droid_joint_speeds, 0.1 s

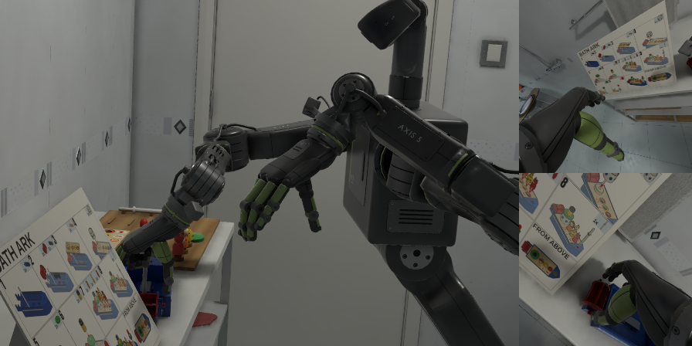R joints 80 -3 -90 79 44 -84 84, 508 129 67, -2 0 -100, 100 3 -2, 69, tips 15 6 125, 24 89 125, 7 91 125, -10 40 63, -21 39 57. L joints 98 103 -61 138 86 -94 52, 297 402 267, -1 0 -100, -94 -35 0, 96, tips 15 12 123, 21 -106 124, 4 -106 125, -13 -107 122, -28 -104 102. Torso joints 411. Base. Camera 456 1646 613, -10 -97 -21, -99 8 6

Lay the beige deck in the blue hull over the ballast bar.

[0.25, 0.31, 0.29, 0.30, 0.23, -0.23, -0.21, 0.31, 0.000, 0.000, 0.000, 0.000, 0.000, 0.000, 0.000, -0.010, -0.001, 0.001, 0.002, 0.010, 0.000, 0.000, 0.000, 0.00, -0.01, 0.00, 0.00, 0.00, -0.01, 0.01, 0.00, 0.000, 0.000, 0.000, 0.000, 0.000, 0.000, 0.000, 0.000, 0.000, 0.000, 0.000, 0.000, 0.000, 0.000, 0.000, 0.000, 0.000, 0.000, 0.00]
